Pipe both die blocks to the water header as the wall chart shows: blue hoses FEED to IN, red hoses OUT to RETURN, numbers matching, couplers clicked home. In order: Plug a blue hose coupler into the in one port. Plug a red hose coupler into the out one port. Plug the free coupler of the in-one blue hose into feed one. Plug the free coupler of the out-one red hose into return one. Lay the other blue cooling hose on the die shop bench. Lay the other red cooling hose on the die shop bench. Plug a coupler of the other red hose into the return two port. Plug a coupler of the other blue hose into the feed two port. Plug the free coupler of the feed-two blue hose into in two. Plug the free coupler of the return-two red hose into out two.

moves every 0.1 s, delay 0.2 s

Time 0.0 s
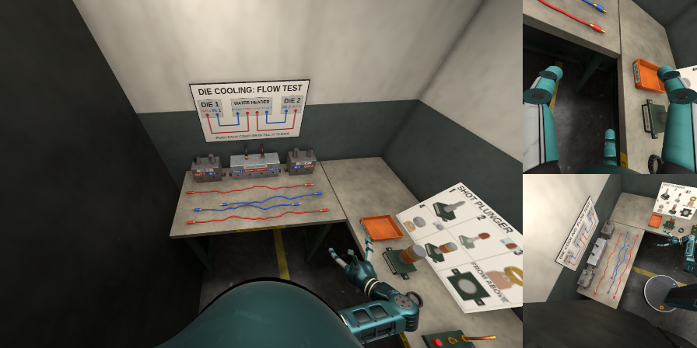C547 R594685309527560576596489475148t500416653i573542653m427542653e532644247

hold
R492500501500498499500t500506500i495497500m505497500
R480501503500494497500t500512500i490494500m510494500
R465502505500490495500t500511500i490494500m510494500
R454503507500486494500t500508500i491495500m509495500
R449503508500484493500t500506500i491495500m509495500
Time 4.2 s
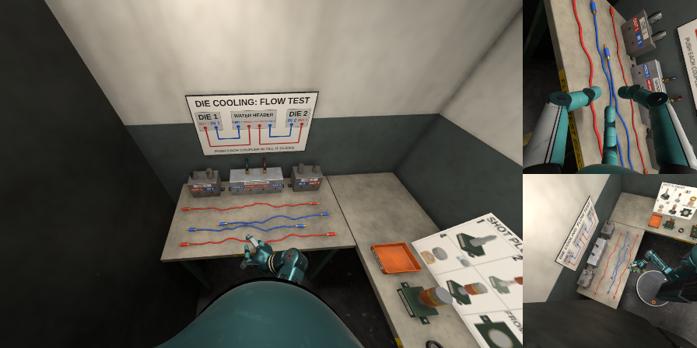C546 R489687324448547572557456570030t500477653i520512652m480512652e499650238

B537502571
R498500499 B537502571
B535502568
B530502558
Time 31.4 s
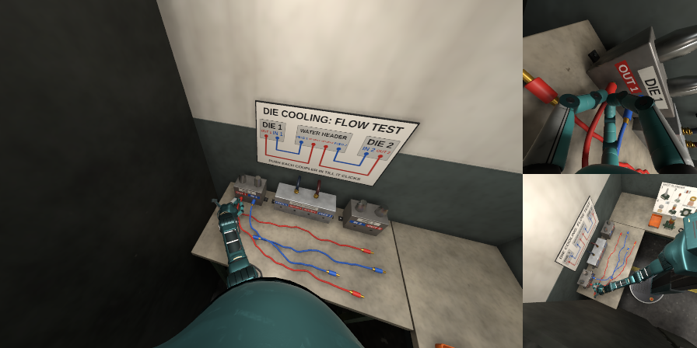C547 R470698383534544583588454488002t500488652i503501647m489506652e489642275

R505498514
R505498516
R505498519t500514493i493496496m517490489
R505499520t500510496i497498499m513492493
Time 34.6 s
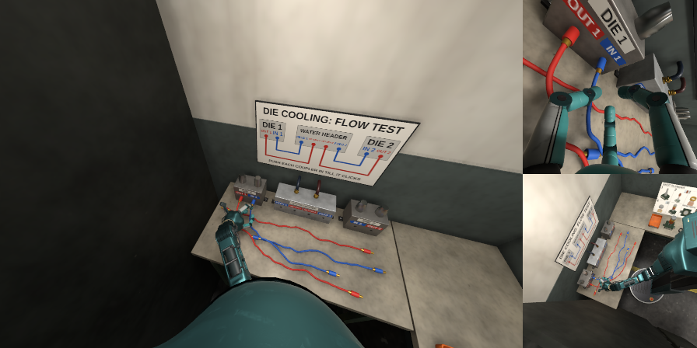C547 R488691361557548566581456461030t500477653i520512652m480512653e495648256

R543505468499521501500
R544505468499520501500
R544506468499520501500
R544505468499520501500
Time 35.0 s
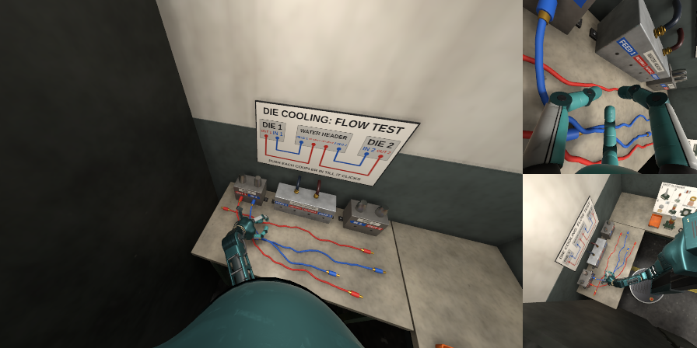C547 R506693347573551546568457440030t500477653i520512652m480512653e499649249

R543504468499520502500
R542504468499520502500
R541503469500520502500
R541503469500519501500
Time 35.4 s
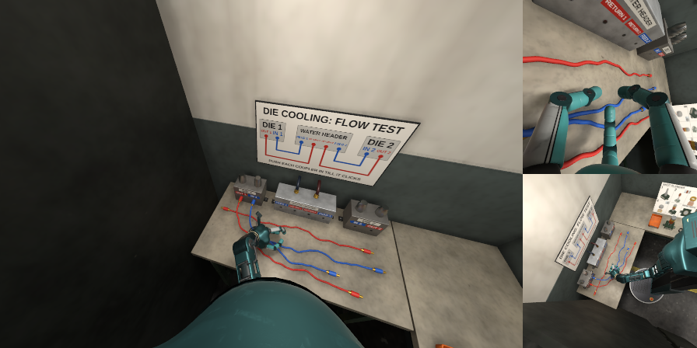C547 R525695333581554524550458424030t500477653i520512652m480512653e501650242

R542502469500520501500
R542503469499520502500
R542503470500519502500
R542505470500518502500
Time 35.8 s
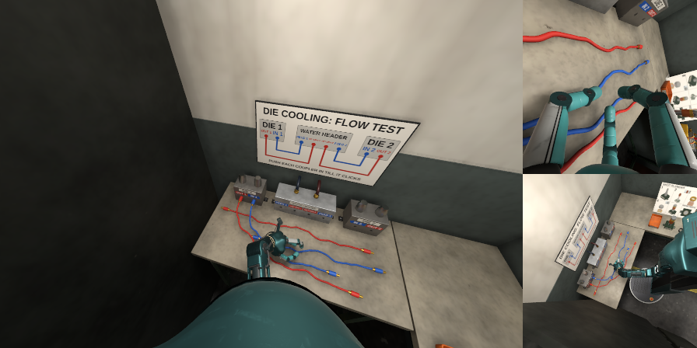C547 R542697319583556500528459413030t500477653i520512652m480512653e502650238

R539507474500516501500
R534509479500512501500
R526509486500507500500
R519508492500504500500
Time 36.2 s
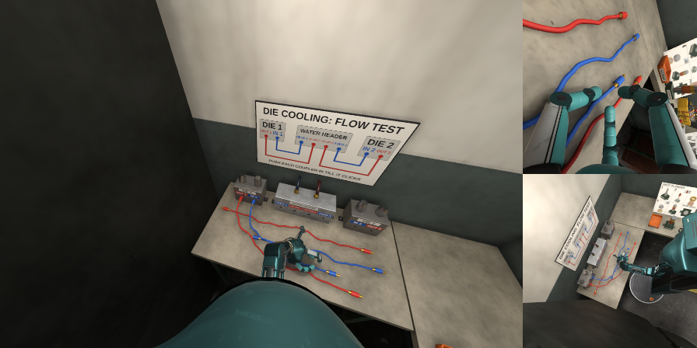C547 R559699306579558480507459409030t500477653i520512652m480512653e501650238

R510505497
hold
hold
hold
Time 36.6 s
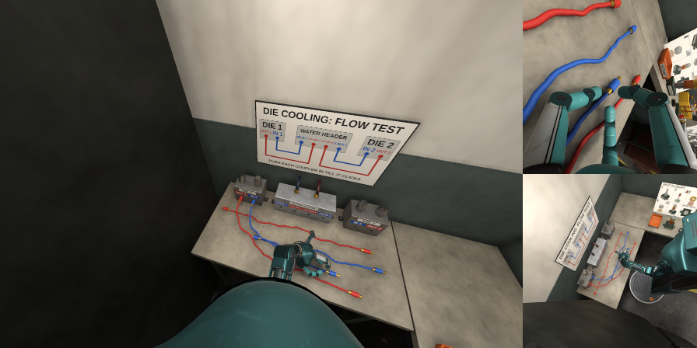C547 R565702303577559476502459409030t500477653i520512652m480512653e501650239

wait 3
R508505495
R516509491500501500500
R516510491
R512507495
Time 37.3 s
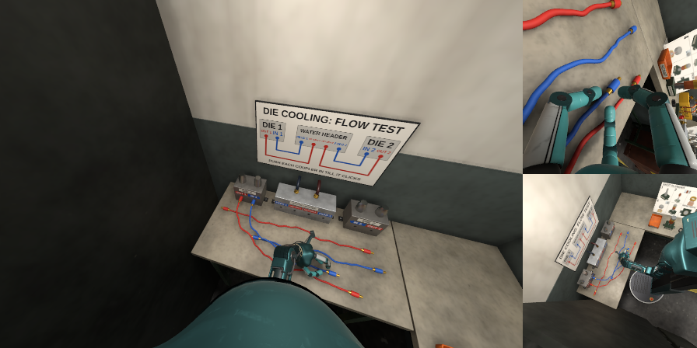C547 R566703303577559476502459409030t500477653i520512652m480512653e501650239

R508506497
R506504499t500503500i498499500m503498500
R503505499t500505500i493496500m505497500
R503506499t500505500i491495500
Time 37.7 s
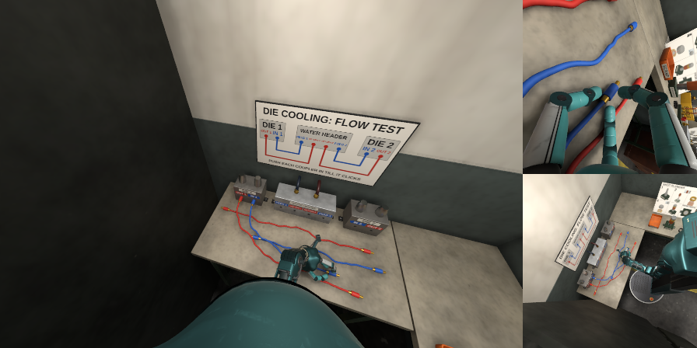C547 R572706300577559475501459409030t500477653i520512652m480512653e501650240

Rt500505500i496498500m505497500
R502504500t500505500i496498500m505497500
Rt500502499i496498498m504498498
Rt500504498i492495496m507496496
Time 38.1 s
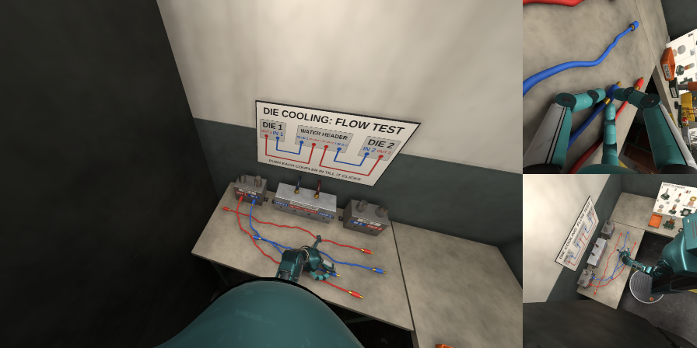C547 R573707300577559475502459409016t500484652i513508652m485508653e501650240

Rt500506497i491495495m509495495
Rt500507497i492495496m509495495
Rt500506498m509495496
Rt500504498i494496497m506496497
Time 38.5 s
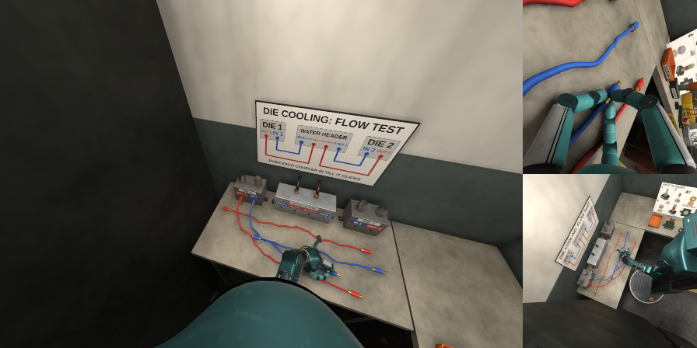C547 R573707300577558475502460409010t500486652i510506651m488507652e501650240

R499499499
R500495499
R500489500t500505498m507496496
R500484500t500506498i493496497m508495496
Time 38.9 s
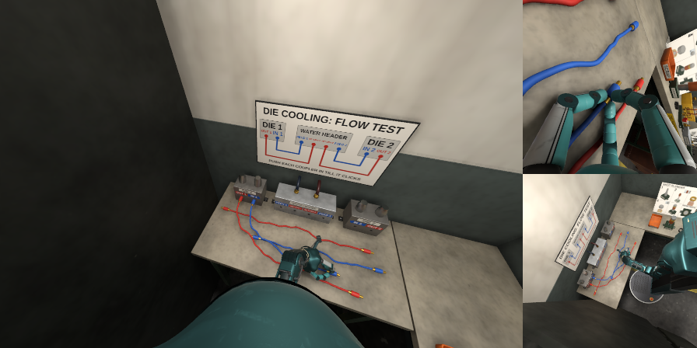C547 R573707300577559475502459409009t500486652i509505651m488507652e501650240

R499484500t500507497i492496496m509495495
R500485500t500508496i492495495m510494494
R500490500t500509496i491495495m512493494
R500494500i490494494m513493493
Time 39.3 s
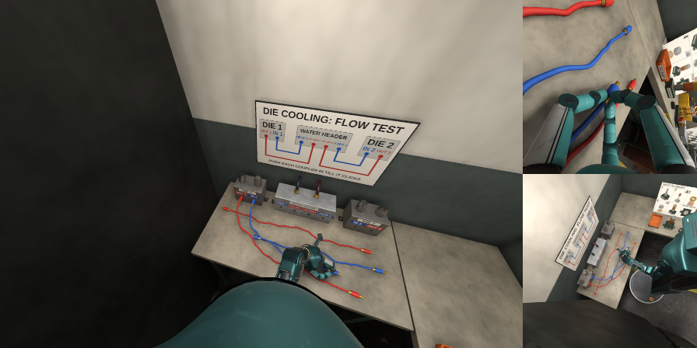C547 R573701300577559475502459409008t500486652i508504651m488507652e501650239

Rt500510495m513492492
Ri490494494m514492492
hold
hold
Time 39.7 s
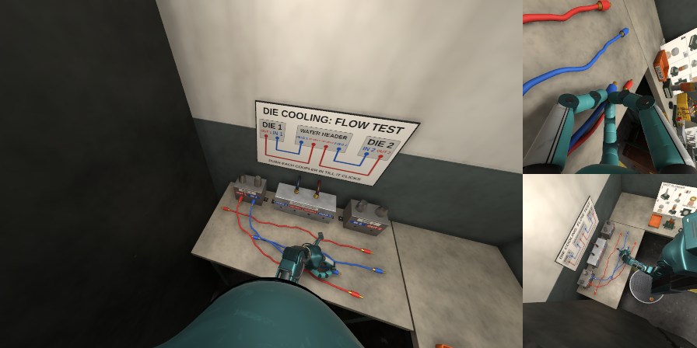C547 R572699300577559475502459409006t500487652i506503650m488507652e500650238

hold
R495499506500496499500
R489499512500491499500
R483499517500487498500
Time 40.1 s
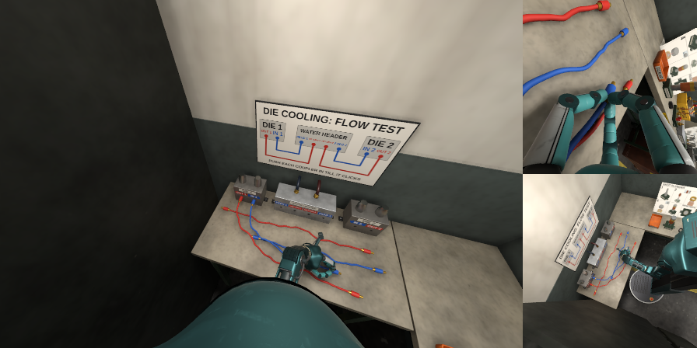C547 R572699300577558476502459409005t500487652i505503649m488507652e500650238

R480498520499484498500
R478498522499482497500
R478499524500481497500t500511494i491495494m515491491
R478500523500482498500t500511495i492495495m514492492
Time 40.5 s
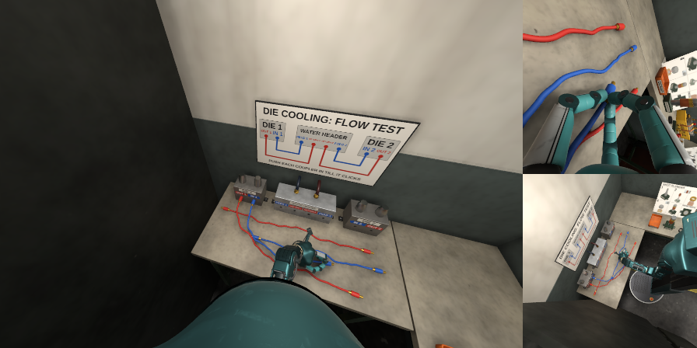C547 R565698308582556491519458411005t500487652i505503649m488507652e500649236

R478500523500482498500t500512494i490494493m516491490
R478500523501482498500t500514493i488493492m518490489
R479500523501482498500t500515492i486492490m520489487
R479500523501482498500
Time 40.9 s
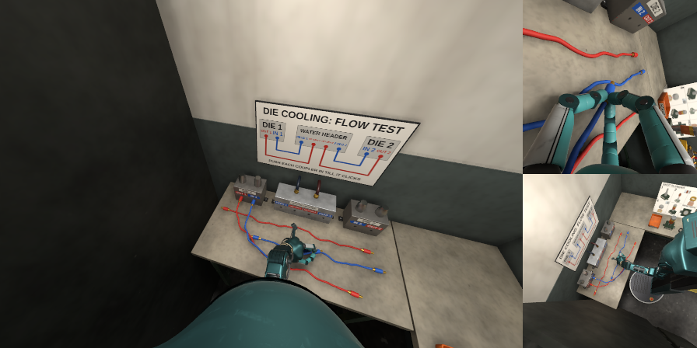C547 R556698318584552513539457419004t500487652i504502649m488507652e500649233

R479501523501481498500
R479501523501482498500
R479501523501482498500
R479500523502482498500
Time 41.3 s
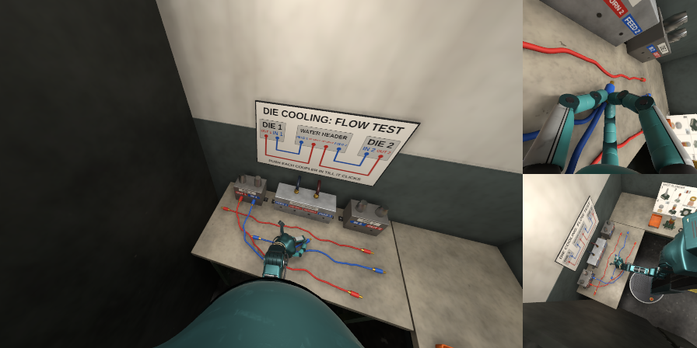C547 R548698328580549535558456431004t500487652i504502649m488507652e500649232

R480500522502482498500
R480500522502481498500
R480501521502481498500t500513493i488493492m518490489
R480500521502482498500t500515492i490494492m519489487
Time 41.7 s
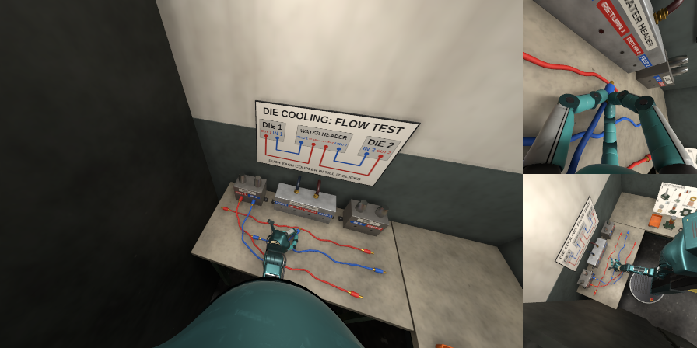C547 R539698338570546555572455446004t500487652i504502649m489507652e500649233

R480500522502482498500i490494493
R480500523502481498500
R481500523502482499500
R484499522502484499500t500510495i495497497m514492492
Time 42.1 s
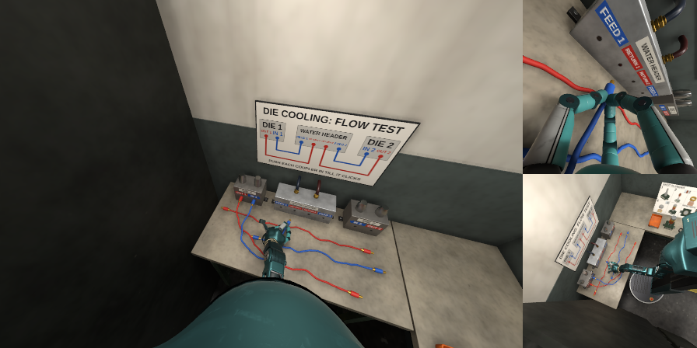C547 R531698347557542571581455463001t500488652i501501647m489506652e501649236

R487499520502486499500
R491500518501490499500
R495501515501493500500
R498500509
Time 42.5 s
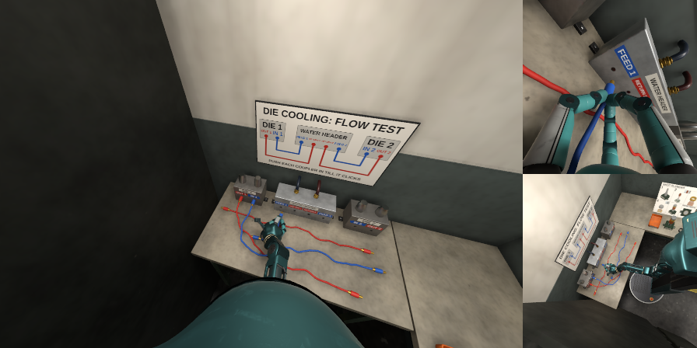C547 R523698357538539584587454482001t500488652i501501648m489506652e502650243

hold
hold
hold
hold
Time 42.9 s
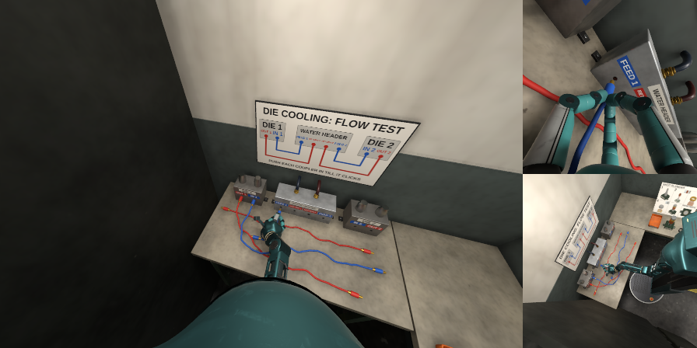C547 R522698360534538586588454486001t500488652i501501648m489506652e503649246

hold
hold
hold
R499500500
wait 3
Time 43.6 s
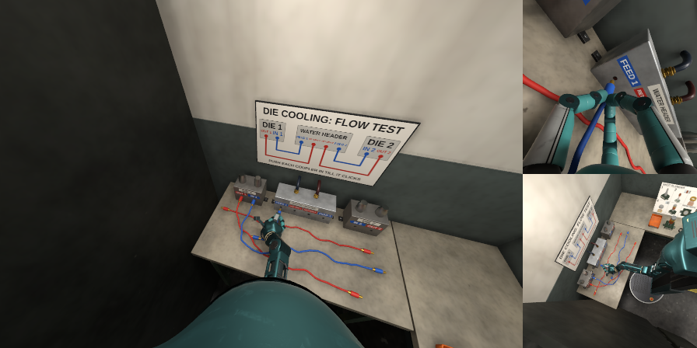C547 R522698360534538586588454486001t500488652i501501648m489506652e503649246

R501498502
R502497504
R503497505
R502499505
R502500505
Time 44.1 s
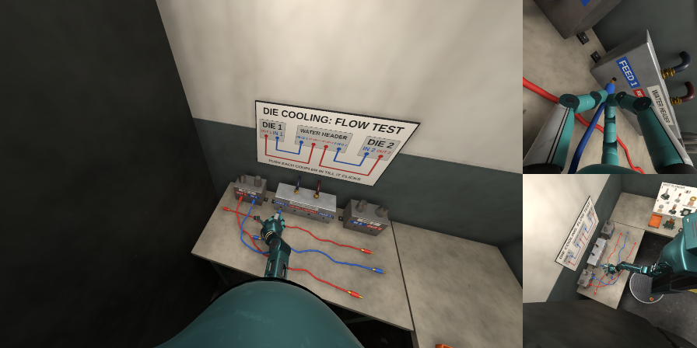C547 R523698361534538586588454486001t500488652i501501648m489506652e503649247

R501499505
R501499505
R501500505
R502500506t500511495i494497496m515491491
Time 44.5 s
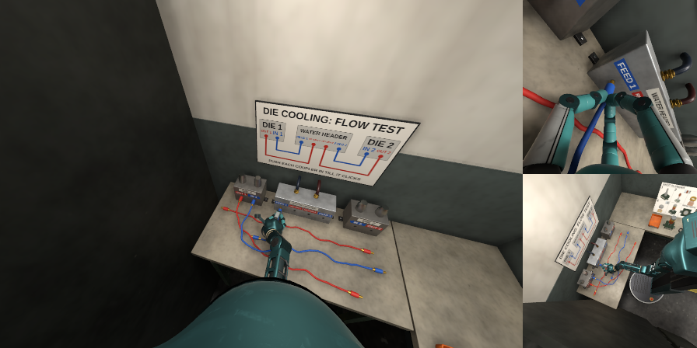C547 R523697363534538586588454486001t500488652i501501648m489506652e504649249

R502499506t500513493i492496494m517490489
R502499506t500515492i491495493m519489488
Ri490494492m520488487
hold
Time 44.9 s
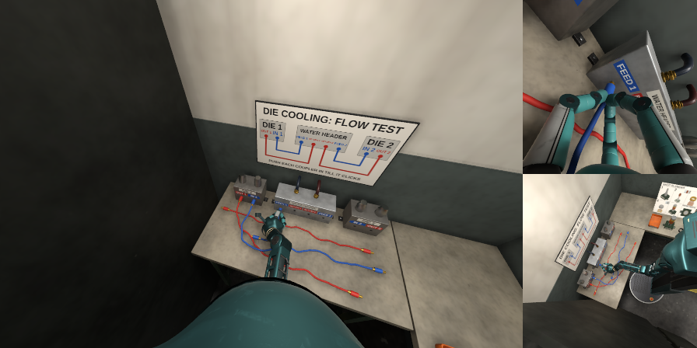C547 R524697365534539586588454486001t500488652i501500647m489506652e504649251

hold
R500499506501502499500
R499499506501504499500
R499499508
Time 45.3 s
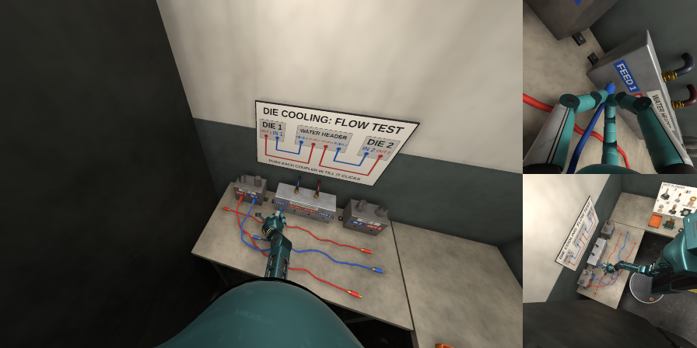C547 R524698365534539585588454486000t500488652i501500647m489506652e504649252

R501499509
R503497511
R504497514t500510495i495497497m515492492
R504497517t500506498i501500501m509495496
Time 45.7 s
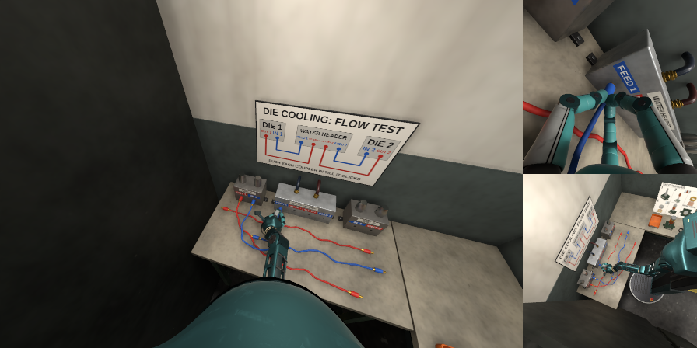C547 R524698366538539584587454483000t500488652i500500647m489506652e504649252

R505497518t500504498i503502502m507496496
R506497520
R505498518
R505498517
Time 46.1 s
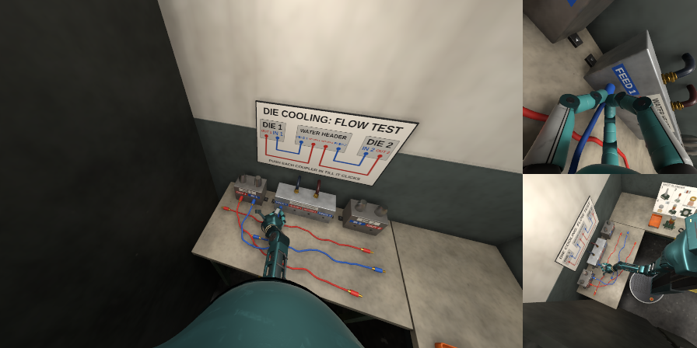C547 R525698369538539584587454483001t500488652i500500646m488507652e505649256

R505498516
R503498511
R501498505
R500499499
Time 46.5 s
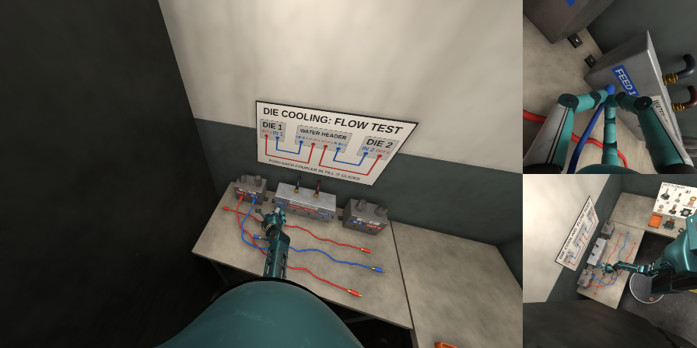C546 R525698370537540584587454483001t500487651i500500646m488507652e505649258

R498500494
R498500494
Rt500505498i501501501
Rt500506498i499500500m508495496
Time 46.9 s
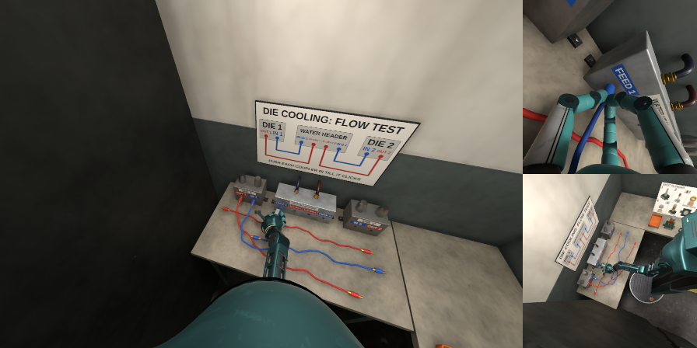C547 R524697366538538584587453483002t500487652i502501647m489507652e504649252

Ri498499500m509495496
Rt500507497i497498499m509495495
Rt500500501i507504505m498501501
Rt500499500i506504504m499500500
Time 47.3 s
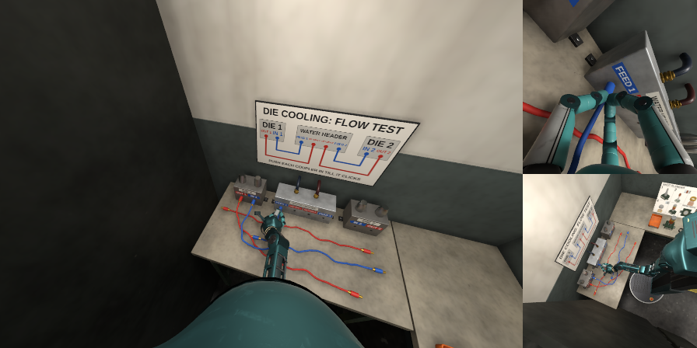C547 R524697365538538585587453482000t500489652i502501648m490506651e504649252

Rt500497500i508505503m498501500
R500501501t500492500i510506501m494504500
Rt500489501i512507501m491505501
R500498500t500492500m491505501
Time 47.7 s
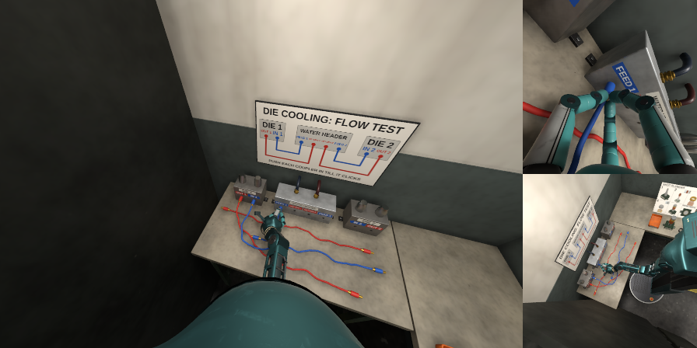C547 R524697365538538584587453482005t500488652i507504652m489506652e504649251

R497489493
R495481484500501500500m498501500
R500479475500506500500
R507482469499511501500
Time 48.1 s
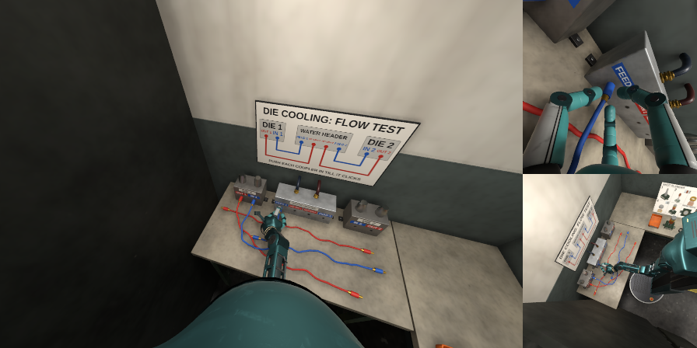C547 R523696364538538584587453482028t500477652i519511653m480511652e504649250

R515490468498515501500
R520499470498517501500
R523504472498519501500
R523505472498519502500
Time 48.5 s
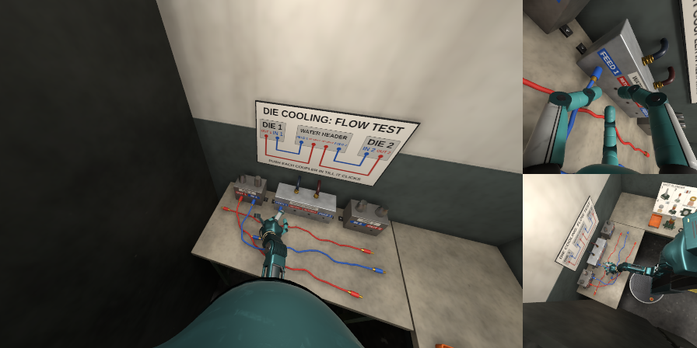C547 R525689354546540580585454474029t500477652i520511653m480512652e501650238

R523505472498519502500
R523506471498518502500
R523505472499518502500
R524505471499519502500
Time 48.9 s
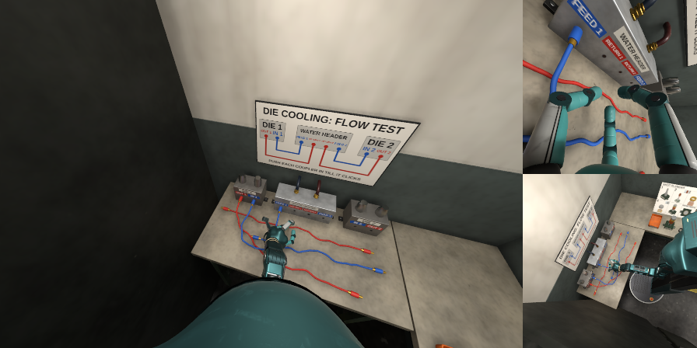C547 R536691340565544562575455452029t500477652i520511653m480512652e500649232

R524505471498519502500
R525505471498519502500
R525504471499519502500
R524503471499518503500
